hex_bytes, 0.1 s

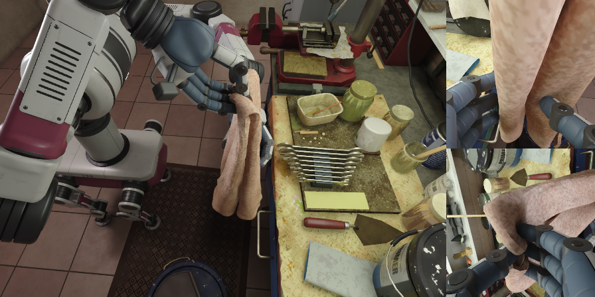R 22 294 308, 70 71 -6, -70 71 6, 3, tips 0 -11 144, 23 5 145, 0 10 147, -23 6 145. L 60 532 325, 0 41 -91, -100 0 0, 42, tips 0 30 145, 23 -30 146, 0 -30 146, -23 -30 146. Camera 1538, 0 83 56, 100 0 0

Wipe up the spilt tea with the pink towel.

801800800800800800FFF800800800800800800800800800800800800800800801800800800C4080080E7FE800800800800800800800800800
